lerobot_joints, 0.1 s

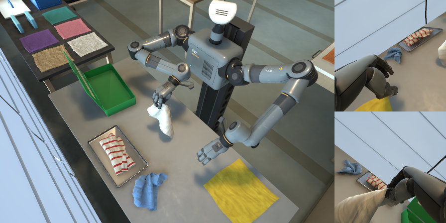R joints 73 40 -76 137 19 -106 99, 470 39 232, 39 1 -92, 92 3 39, 0, tips 16 39 124, 24 50 125, 6 49 125, -13 48 121. L joints 25 131 -56 121 -28 19 150, 454 372 172, -1 -18 -98, -100 8 0, 35, tips 17 -21 124, 26 -73 125, 6 -73 125, -15 -73 121. Torso joints 631. Base. Camera 904 588 1106, -40 -45 -80, -77 64 3
{"right_j1.pos": 72.5, "right_j2.pos": 40.0, "right_j3.pos": -75.6, "right_j4.pos": 136.5, "right_j5.pos": 19.0, "right_j6.pos": -106.2, "right_j7.pos": 98.6, "right_grip.pos": 0, "right_thumb_x.pos": 15.6, "right_thumb_y.pos": 38.9, "right_thumb_z.pos": 124.1, "right_index_x.pos": 23.7, "right_index_y.pos": 49.5, "right_index_z.pos": 124.6, "right_middle_x.pos": 5.6, "right_middle_y.pos": 48.7, "right_middle_z.pos": 124.5, "right_ring_x.pos": -12.6, "right_ring_y.pos": 47.9, "right_ring_z.pos": 121.2, "left_j1.pos": 25.2, "left_j2.pos": 131.4, "left_j3.pos": -56.1, "left_j4.pos": 121.2, "left_j5.pos": -28.1, "left_j6.pos": 19.3, "left_j7.pos": 149.7, "left_grip.pos": 37, "left_thumb_x.pos": 16.9, "left_thumb_y.pos": -21.0, "left_thumb_z.pos": 123.6, "left_index_x.pos": 25.9, "left_index_y.pos": -72.6, "left_index_z.pos": 124.9, "left_middle_x.pos": 5.6, "left_middle_y.pos": -72.7, "left_middle_z.pos": 124.7, "left_ring_x.pos": -14.9, "left_ring_y.pos": -72.7, "left_ring_z.pos": 121.2, "t1.pos": 631.0, "forward.pos": 0.0, "left.pos": 0.0, "turn_left.pos": 0.0}

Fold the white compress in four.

{"right_j1.pos": 73.5, "right_j2.pos": 41.4, "right_j3.pos": -69.7, "right_j4.pos": 135.7, "right_j5.pos": 24.3, "right_j6.pos": -105.7, "right_j7.pos": 95.1, "right_grip.pos": 0, "right_thumb_x.pos": 22.2, "right_thumb_y.pos": 78.3, "right_thumb_z.pos": 102.6, "right_index_x.pos": 21.8, "right_index_y.pos": 27.4, "right_index_z.pos": 113.5, "right_middle_x.pos": 5.6, "right_middle_y.pos": 36.2, "right_middle_z.pos": 118.2, "right_ring_x.pos": -12.7, "right_ring_y.pos": 48.6, "right_ring_z.pos": 121.2, "left_j1.pos": 25.2, "left_j2.pos": 131.4, "left_j3.pos": -56.1, "left_j4.pos": 121.2, "left_j5.pos": -28.1, "left_j6.pos": 19.3, "left_j7.pos": 149.7, "left_grip.pos": 37, "left_thumb_x.pos": 16.7, "left_thumb_y.pos": -20.5, "left_thumb_z.pos": 123.8, "left_index_x.pos": 25.9, "left_index_y.pos": -73.2, "left_index_z.pos": 125.0, "left_middle_x.pos": 5.6, "left_middle_y.pos": -72.9, "left_middle_z.pos": 124.8, "left_ring_x.pos": -14.9, "left_ring_y.pos": -72.8, "left_ring_z.pos": 121.1, "t1.pos": 630.9, "forward.pos": 0.0, "left.pos": 0.0, "turn_left.pos": 0.0}
